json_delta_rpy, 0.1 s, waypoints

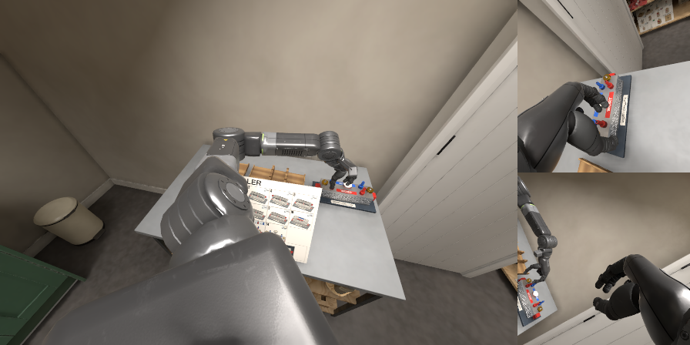R 481 -29 582, 38 55 -74, -9 82 56, 14, tips 15 32 124, 24 61 126, 6 61 125, -10 40 66, -21 39 60. L 494 371 193, 1 -1 -100, -100 7 -1, 50, tips 15 -14 125, 24 -79 126, 6 -80 126, -10 -40 66, -21 -39 59. Base. Head 67 44. Camera 26 77 702, 27 66 -70, 92 -39 0

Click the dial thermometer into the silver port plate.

{"done": true}
